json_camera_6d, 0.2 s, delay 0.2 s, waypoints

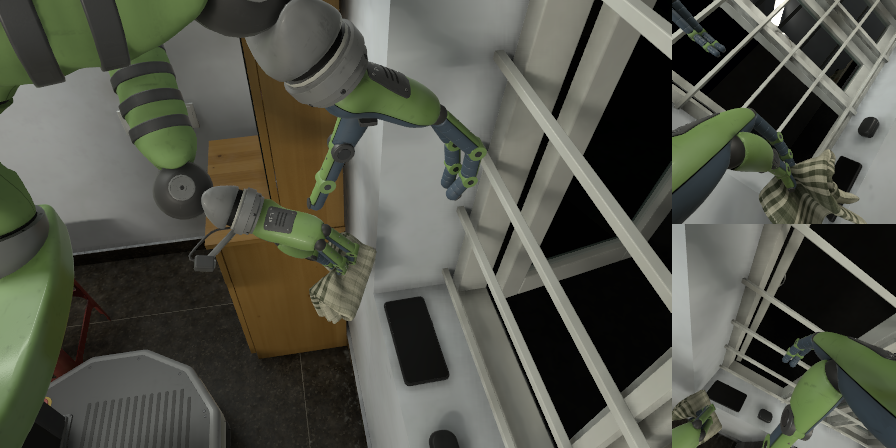R 48 -33 477, 3 66 76, 99 -13 8, 118, tips 15 -28 141, 23 110 144, 6 110 144. L 3 62 728, 53 44 72, -82 6 57, 4, tips 12 -26 146, 22 -43 144, 6 -46 144. Camera 1620, -3 -66 -76
{"right": {"position": [0.048, -0.033, 0.477], "rotation": [-0.150, -0.744, 0.651, 0.988, -0.130, 0.078], "gripper": 0.118, "thumb": [0.015, -0.028, 0.141], "index": [0.023, 0.110, 0.144], "middle": [0.006, 0.110, 0.144]}, "left": {"position": [0.003, 0.062, 0.728], "rotation": [-0.208, 0.894, -0.396, -0.819, 0.062, 0.570], "gripper": 0.004, "thumb": [0.012, -0.026, 0.146], "index": [0.022, -0.043, 0.144], "middle": [0.006, -0.046, 0.144]}}

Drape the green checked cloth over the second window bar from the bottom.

{"right": {"position": [0.048, -0.033, 0.477], "rotation": [-0.150, -0.744, 0.651, 0.988, -0.131, 0.077], "gripper": 0.118, "thumb": [0.015, -0.028, 0.141], "index": [0.023, 0.110, 0.144], "middle": [0.006, 0.110, 0.144]}, "left": {"position": [0.056, 0.080, 0.663], "rotation": [0.009, 0.857, -0.516, -0.672, 0.387, 0.632], "gripper": 0.000, "thumb": [0.016, -0.043, 0.146], "index": [0.019, -0.032, 0.139], "middle": [0.006, -0.039, 0.141]}}
